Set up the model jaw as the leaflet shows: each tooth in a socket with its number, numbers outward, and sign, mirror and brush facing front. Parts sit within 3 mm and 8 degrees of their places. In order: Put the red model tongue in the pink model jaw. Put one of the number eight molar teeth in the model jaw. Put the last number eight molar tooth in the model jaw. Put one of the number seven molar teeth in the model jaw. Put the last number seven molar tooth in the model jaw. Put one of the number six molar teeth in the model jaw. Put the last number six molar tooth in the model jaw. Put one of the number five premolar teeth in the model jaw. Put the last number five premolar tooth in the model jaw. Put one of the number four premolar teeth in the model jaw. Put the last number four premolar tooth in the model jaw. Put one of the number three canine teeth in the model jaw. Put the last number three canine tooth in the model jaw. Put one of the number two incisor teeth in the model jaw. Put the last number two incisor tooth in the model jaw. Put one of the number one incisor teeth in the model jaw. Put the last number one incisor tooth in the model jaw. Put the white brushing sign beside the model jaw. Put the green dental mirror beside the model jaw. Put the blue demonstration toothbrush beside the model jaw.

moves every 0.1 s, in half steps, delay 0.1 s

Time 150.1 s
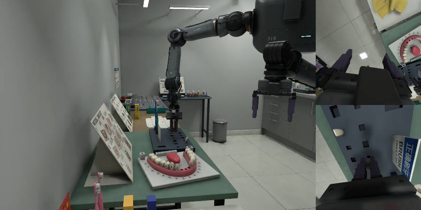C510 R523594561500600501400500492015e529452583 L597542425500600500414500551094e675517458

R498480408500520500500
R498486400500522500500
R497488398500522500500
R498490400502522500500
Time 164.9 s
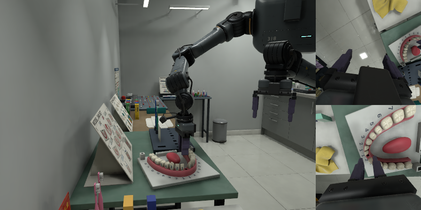C510 R526583459496600494472505596027e530484534 L597542425500600500414500551094e675517458

R511490565488470509500
R511500567488470509500
R509506568486468509500
R509508568486468509500
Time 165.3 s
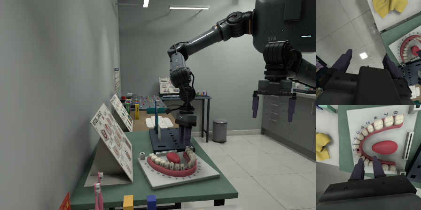C510 R529581473491598483449511585027e527477554 L597542425500600500414500551094e675517458

R509510566488470509500
R511510565486470509500
R511510567486468509500
R511510567486468509500
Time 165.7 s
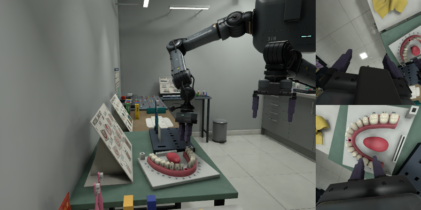C510 R531583488490595470429514569027e527469569 L597542425500600500414500550094e675517458

R511510565486470509500
R511510567486470509500
R511510567486468509500
R511508565486468509500
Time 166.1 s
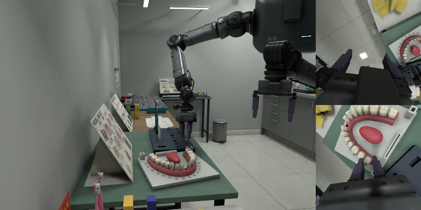C510 R534585503491591459414514549027e528461578 L597542425500600500414500551094e675517458

R511508565486470511500
R511510567486470511500
R513510567486470509500
R513508567488470509500
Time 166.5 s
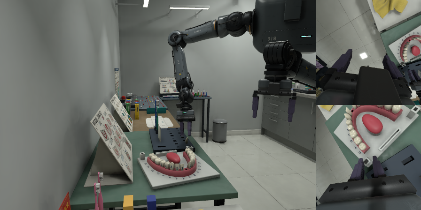C510 R536587518495585448404510525027e530458582 L597542425500600500414500551094e675517458

R513510567488470509500
R513512567486468509500
R513514565486470509500
R511522555490476509500
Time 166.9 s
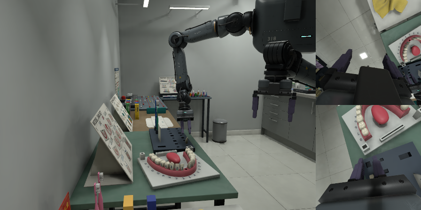C510 R539590533503579439400504500027e531460584 L597542425500600500414500551094e675517458

R509528541493482506500
R507518521497490503500
hold
R498500500
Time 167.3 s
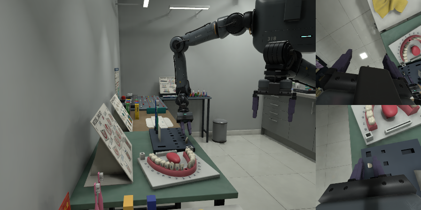C510 R541594541507577436401500489027e533464585 L597542425500600500414500550094e675517458

hold
R500504500
R500524498
R502542498
